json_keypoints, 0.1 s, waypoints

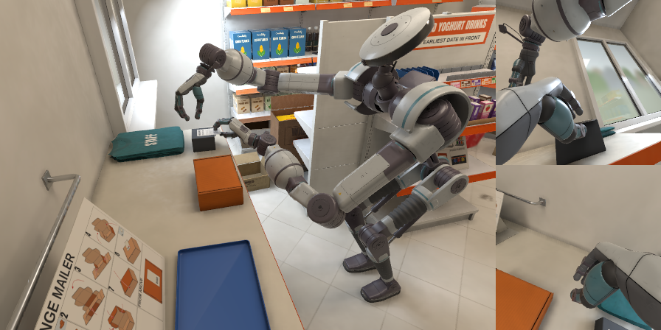R 890 -194 1047, 0 25 -97, 100 -1 -1, 20, tips 22 38 153, 30 78 155, 6 78 154. L 757 -381 881, 70 -63 -35, -42 3 -91, 22, tips 22 -37 154, 29 -79 155, 6 -80 154. Base. Camera 916 999 1509, -18 -84 -52, -97 23 -3
{"right": {"points": [890.4, -224.2, 1163.0, 870.0, -194.0, 1046.9, 910.1, -194.4, 1046.7], "thumb": [21.5, 37.6, 153.3], "index": [29.8, 78.1, 154.8], "middle": [5.7, 78.1, 154.4]}, "left": {"points": [673.4, -305.6, 922.4, 748.2, -380.2, 861.8, 766.0, -381.5, 900.1], "thumb": [21.6, -37.0, 153.5], "index": [29.4, -79.4, 154.7], "middle": [5.7, -79.9, 154.3]}, "base": [0.0, 0.0, 0.000]}

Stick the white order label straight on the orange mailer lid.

{"right": {"points": [890.2, -224.2, 1162.9, 870.7, -194.4, 1046.6, 910.1, -194.8, 1046.6], "thumb": [21.8, 38.0, 153.6], "index": [29.7, 78.3, 154.9], "middle": [5.7, 77.6, 154.3]}, "left": {"points": [673.8, -305.1, 922.6, 751.2, -380.5, 868.7, 762.8, -381.3, 893.2], "thumb": [21.8, -45.0, 153.5], "index": [29.3, -71.0, 154.8], "middle": [5.7, -72.0, 154.3]}, "base": [0.2, -0.1, 0.000]}
